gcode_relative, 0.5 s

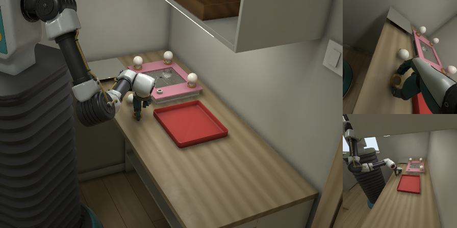R 320 -312 16, 0 0 -100, 86 50 0, 49, tips 15 15 124, 23 79 125, 6 79 126, -10 40 66, -21 39 59. Base. Camera -1044 -1008 1033, 77 31 -55, 41 -91 6

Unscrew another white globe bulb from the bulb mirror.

G91 G1 X9.8 Y1.3 Z41.6 A-0.5 B0.8 C-6.2 S50.5
M100 (thumb) 0.0 -1.1 0.0
M100 (middle) 0.0 1.2 0.0
